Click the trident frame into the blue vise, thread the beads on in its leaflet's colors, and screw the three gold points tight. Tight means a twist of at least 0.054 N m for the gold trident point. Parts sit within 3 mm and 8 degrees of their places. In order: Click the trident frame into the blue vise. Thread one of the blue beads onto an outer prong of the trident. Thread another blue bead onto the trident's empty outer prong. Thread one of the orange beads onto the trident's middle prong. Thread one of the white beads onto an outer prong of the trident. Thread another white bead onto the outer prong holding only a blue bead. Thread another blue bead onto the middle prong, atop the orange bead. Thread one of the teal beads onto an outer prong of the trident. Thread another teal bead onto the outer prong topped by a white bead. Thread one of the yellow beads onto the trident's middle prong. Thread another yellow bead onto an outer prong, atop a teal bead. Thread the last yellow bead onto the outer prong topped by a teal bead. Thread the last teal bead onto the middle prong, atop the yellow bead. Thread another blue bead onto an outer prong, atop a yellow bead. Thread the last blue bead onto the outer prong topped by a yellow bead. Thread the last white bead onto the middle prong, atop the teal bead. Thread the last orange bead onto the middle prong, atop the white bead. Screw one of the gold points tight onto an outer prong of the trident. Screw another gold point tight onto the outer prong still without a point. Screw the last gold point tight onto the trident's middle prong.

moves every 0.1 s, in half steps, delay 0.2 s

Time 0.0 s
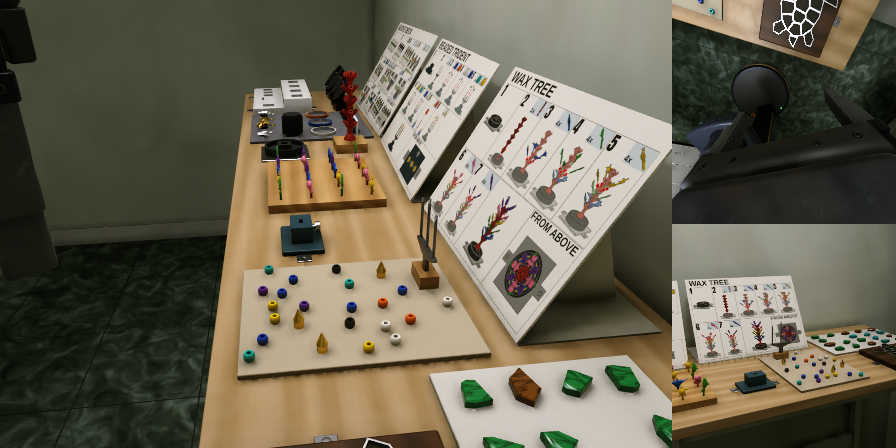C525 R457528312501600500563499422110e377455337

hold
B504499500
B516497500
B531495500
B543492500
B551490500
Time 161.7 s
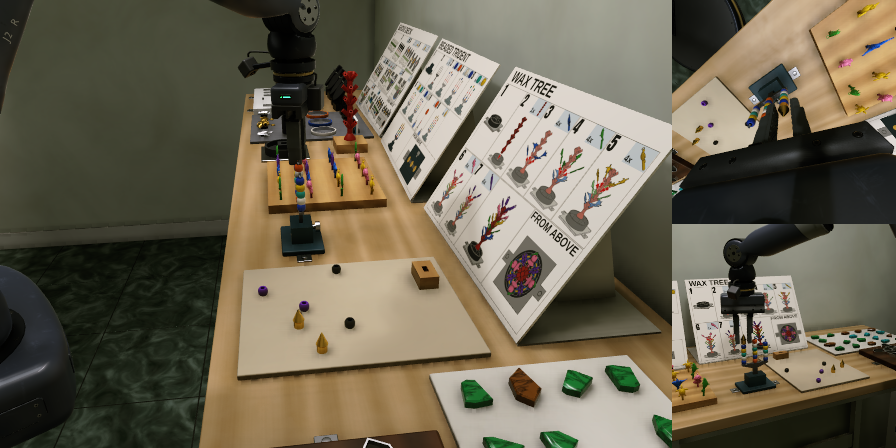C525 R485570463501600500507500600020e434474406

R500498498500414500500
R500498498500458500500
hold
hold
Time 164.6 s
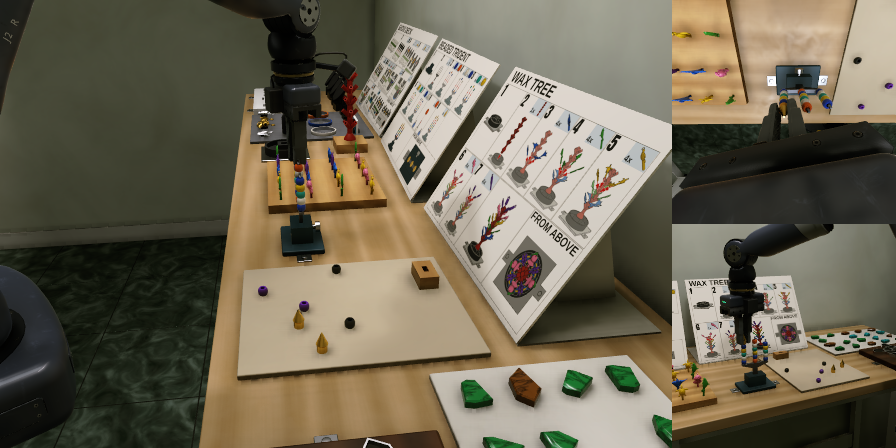C525 R485570463501600501529500404013e434474406

R500498498502610500500
R500498498500610500500
R500498498500610498500
R500498498500610498500
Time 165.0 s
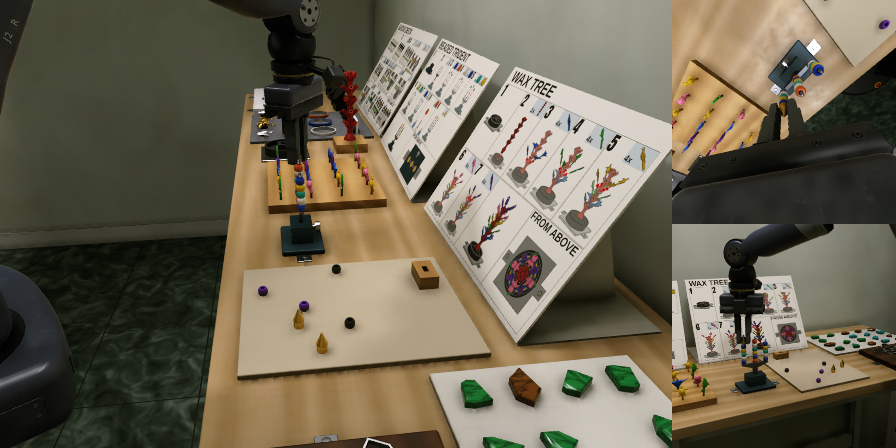C525 R485570463500600500449501414013e434474406

R500498498500610500500
R500498498502610500500
R500498498502610498500
R500498498500610498500
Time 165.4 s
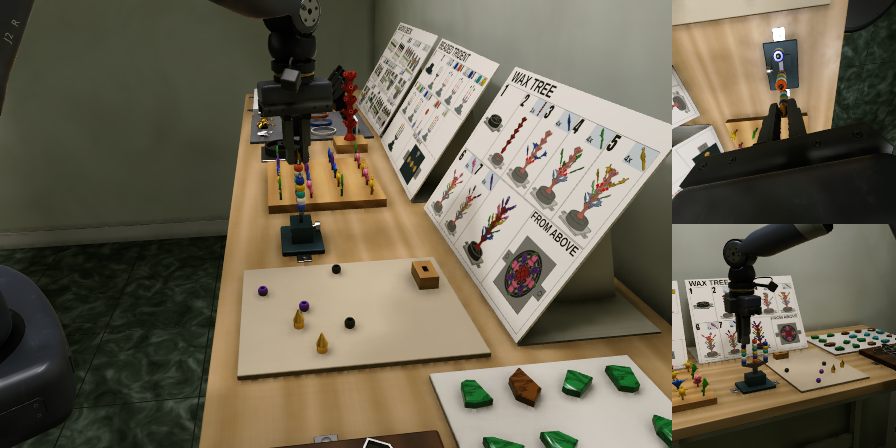C525 R485570463500600500402500480013e434474406

R500498498500584500500
R500498498500542500500
hold
hold
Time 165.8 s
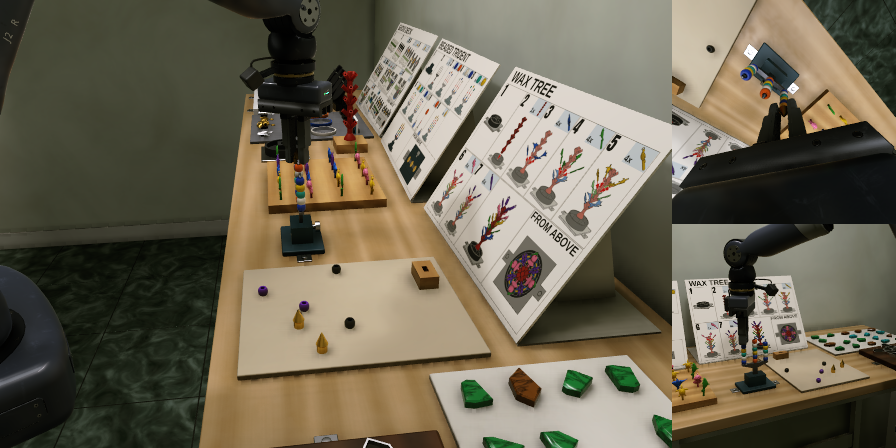C525 R485570463500600501412500547013e434474406

R500498498500498500510
R500498498500498500507
hold
hold
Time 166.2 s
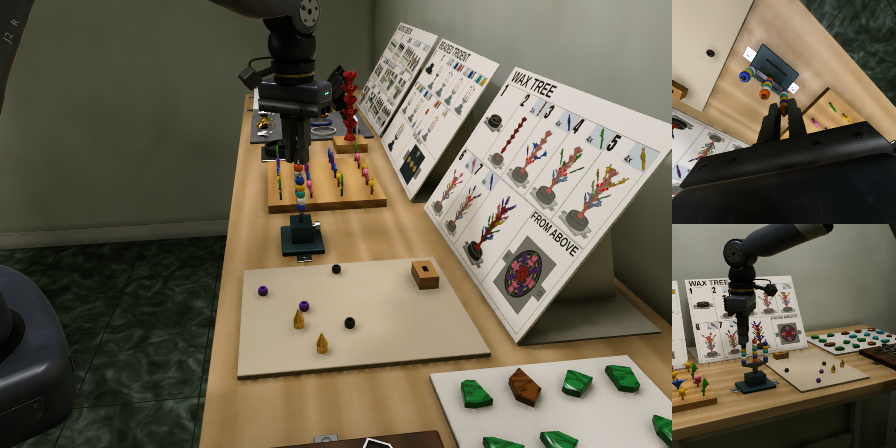C525 R485570463500600500412500548018e434474406

R498500498500494500500
R498498498500454500500
R498498498500412500500
R500498498500394500500
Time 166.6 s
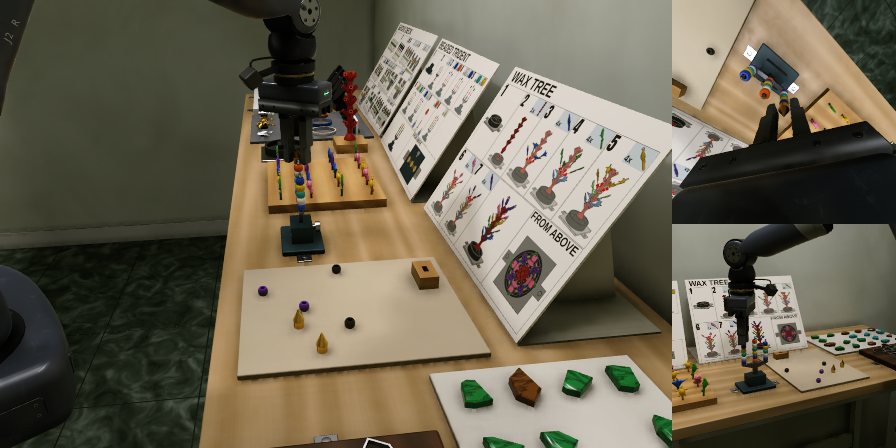C525 R485570463500600500410500543020e434474406

R500498498500390500500
R500498498500390500500
R500498496500388500500
R498500496500388500500
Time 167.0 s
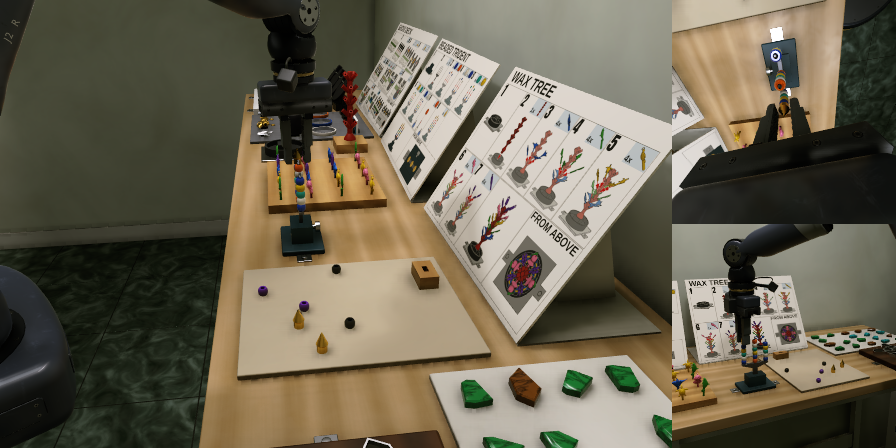C525 R485570463501600500406501465020e434474406

R498498498500390502500
R500498498500390502500
R500500498500392500500
R500500498500392500500
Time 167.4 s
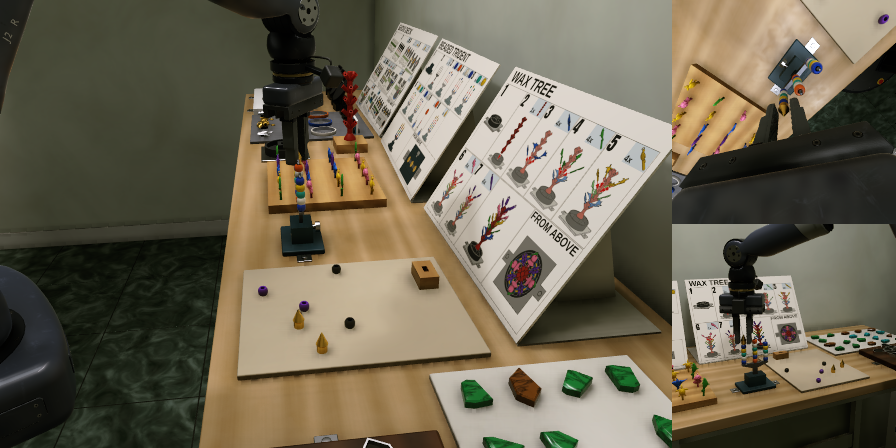C525 R484570463501600500464501407020e434474406

R500498498500390500500
R500498498500388500500
R498498498500390500500
R498498498500392500500
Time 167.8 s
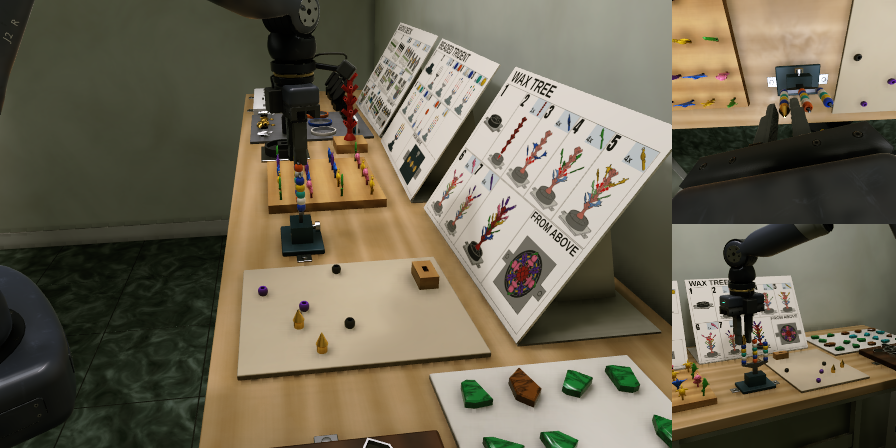C525 R485570463501600501545500411020e434474406

R500498496500390500500
R500498496500390500500
R500498498498390500500
R500498498498390500500
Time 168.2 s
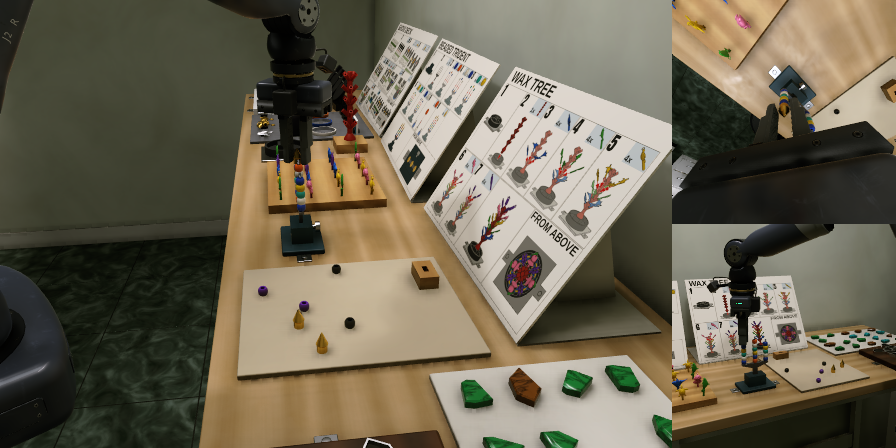C525 R485570463501600501596499473020e434474406

R498498498500390500500
R498498498500390500500
R500498498500390500500
R500500498500390500500
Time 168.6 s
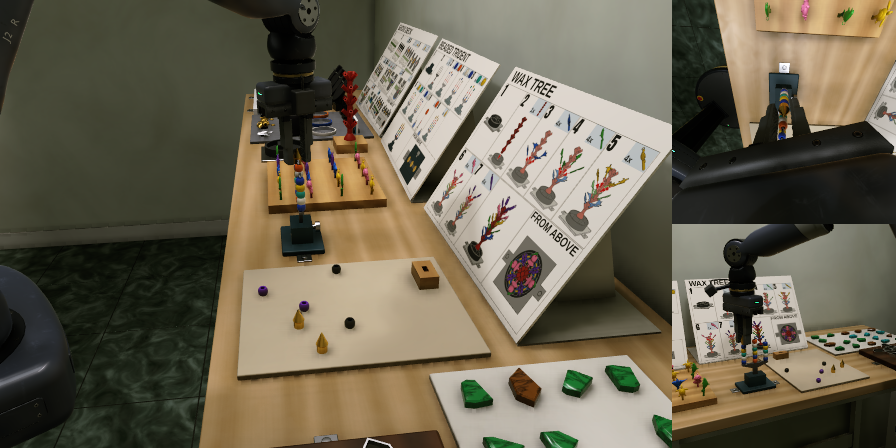C525 R485570463501600501585499553020e434474406

R500500498500390500500
R498498498500390500500
R500498498500390500500
R500498496500390500500
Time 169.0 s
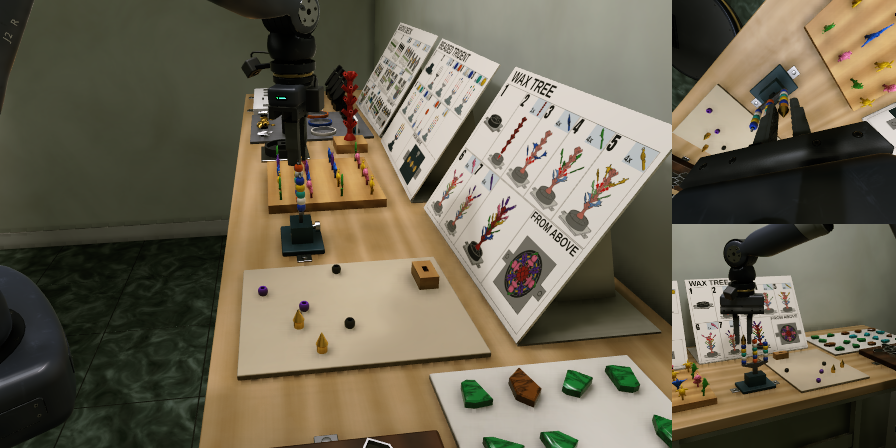C525 R485570463501600501517499598020e434474406

R500498496500396500500
R498498498500436500500
hold
hold
